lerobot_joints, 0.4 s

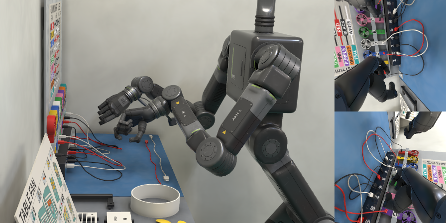R joints 15 20 -9 110 39 -62 -78, 531 -194 121, 75 -17 -64, 23 97 0, 11, tips 17 28 107, 18 65 108, 6 43 74, -10 40 66, -21 39 59. L joints 33 11 -60 113 -23 -98 2, 454 63 128, 43 63 -64, -83 56 0, 15, tips 17 -26 106, 17 -68 108, 6 -43 74, -10 -40 66, -21 -39 59. Torso joints 338. Base. Camera 551 1601 601, -15 -96 -23, -99 14 6
{"right_j1.pos": 14.9, "right_j2.pos": 20.2, "right_j3.pos": -8.6, "right_j4.pos": 110.2, "right_j5.pos": 39.2, "right_j6.pos": -62.0, "right_j7.pos": -77.8, "right_grip.pos": 12, "right_thumb_x.pos": 17.4, "right_thumb_y.pos": 28.0, "right_thumb_z.pos": 106.7, "right_index_x.pos": 17.6, "right_index_y.pos": 65.4, "right_index_z.pos": 108.0, "right_middle_x.pos": 6.4, "right_middle_y.pos": 43.4, "right_middle_z.pos": 74.4, "right_ring_x.pos": -9.6, "right_ring_y.pos": 40.5, "right_ring_z.pos": 65.7, "right_little_x.pos": -21.4, "right_little_y.pos": 39.0, "right_little_z.pos": 59.4, "left_j1.pos": 32.6, "left_j2.pos": 11.3, "left_j3.pos": -60.3, "left_j4.pos": 112.9, "left_j5.pos": -22.9, "left_j6.pos": -98.1, "left_j7.pos": 2.1, "left_grip.pos": 15, "left_thumb_x.pos": 17.0, "left_thumb_y.pos": -25.9, "left_thumb_z.pos": 106.3, "left_index_x.pos": 17.1, "left_index_y.pos": -67.8, "left_index_z.pos": 108.0, "left_middle_x.pos": 6.5, "left_middle_y.pos": -43.4, "left_middle_z.pos": 74.2, "left_ring_x.pos": -9.6, "left_ring_y.pos": -39.9, "left_ring_z.pos": 65.5, "left_little_x.pos": -21.5, "left_little_y.pos": -39.4, "left_little_z.pos": 59.4, "t1.pos": 337.9, "forward.pos": 0.0, "left.pos": 0.0, "turn_left.pos": 0.0}

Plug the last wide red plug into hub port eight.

{"right_j1.pos": 2.6, "right_j2.pos": 13.0, "right_j3.pos": -3.8, "right_j4.pos": 122.6, "right_j5.pos": 15.8, "right_j6.pos": -63.6, "right_j7.pos": -63.8, "right_grip.pos": 12, "right_thumb_x.pos": 17.6, "right_thumb_y.pos": 27.9, "right_thumb_z.pos": 105.9, "right_index_x.pos": 17.6, "right_index_y.pos": 65.3, "right_index_z.pos": 108.0, "right_middle_x.pos": 5.7, "right_middle_y.pos": 43.8, "right_middle_z.pos": 74.3, "right_ring_x.pos": -9.6, "right_ring_y.pos": 40.5, "right_ring_z.pos": 65.7, "right_little_x.pos": -21.2, "right_little_y.pos": 39.1, "right_little_z.pos": 59.5, "left_j1.pos": 27.7, "left_j2.pos": 12.7, "left_j3.pos": -61.4, "left_j4.pos": 116.7, "left_j5.pos": -29.5, "left_j6.pos": -105.2, "left_j7.pos": 6.1, "left_grip.pos": 16, "left_thumb_x.pos": 16.9, "left_thumb_y.pos": -25.9, "left_thumb_z.pos": 106.3, "left_index_x.pos": 16.9, "left_index_y.pos": -67.6, "left_index_z.pos": 107.9, "left_middle_x.pos": 6.5, "left_middle_y.pos": -43.1, "left_middle_z.pos": 73.8, "left_ring_x.pos": -9.7, "left_ring_y.pos": -40.0, "left_ring_z.pos": 65.3, "left_little_x.pos": -21.5, "left_little_y.pos": -39.5, "left_little_z.pos": 59.1, "t1.pos": 338.2, "forward.pos": -0.1, "left.pos": 0.2, "turn_left.pos": 0.0}
